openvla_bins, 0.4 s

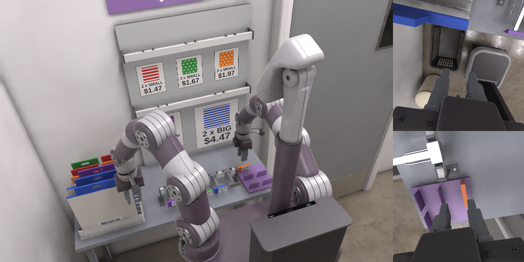R 220 120 1553, 6 79 61, -30 -57 77, 30. L -233 251 1206, 6 79 61, 95 -23 21, 30. Base. Camera 1184, -6 -79 -61

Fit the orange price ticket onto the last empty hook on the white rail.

137 139 150 127 128 128 82 128 128 128 128 128 128 82 128 128 128
